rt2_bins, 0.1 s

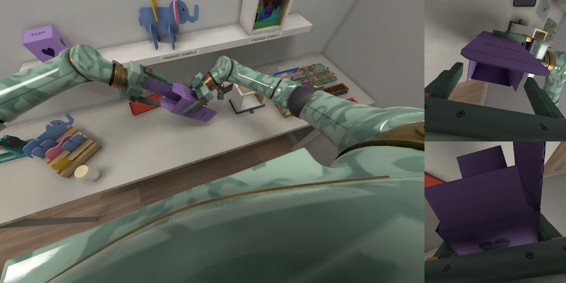R 521 -58 175, 2 85 -52, -100 2 -1, 84. L 518 14 251, -1 -71 -70, -2 -70 71, 97. Camera 92 -22 628, 42 -16 -89, -35 -94 0

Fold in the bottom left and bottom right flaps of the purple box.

0 128 128 128 128 128 128 70 127 125 125 130 128 128 123
